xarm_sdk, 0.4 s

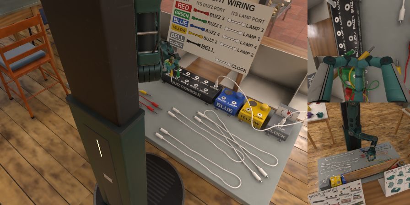R 352 63 119, 32 -24 -91, -71 58 -41, 0, tips 0 -10 137, 5 3 133, -8 5 138. Base. Camera -417 -411 781, 57 43 -70, 60 -80 1
arm.set_servo_cartesian([351.6, 63.5, 118.9, -156.0, 0.9, -129.0])
arm.set_gripper_position(1)
arm.move_thumb(0.0, -9.6, 137.1)
arm.move_index(5.2, 3.0, 133.2)
arm.move_middle(-8.3, 4.8, 137.7)
base.move(0.0, 0.0, 0.0)

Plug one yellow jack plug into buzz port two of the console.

arm.set_servo_cartesian([373.5, 28.7, 141.3, -153.0, 12.6, -141.5])
arm.set_gripper_position(0)
arm.move_thumb(0.0, 4.4, 125.8)
arm.move_index(-6.6, -3.9, 123.0)
arm.move_middle(10.7, -6.2, 120.4)
base.move(0.1, 0.0, 0.0)
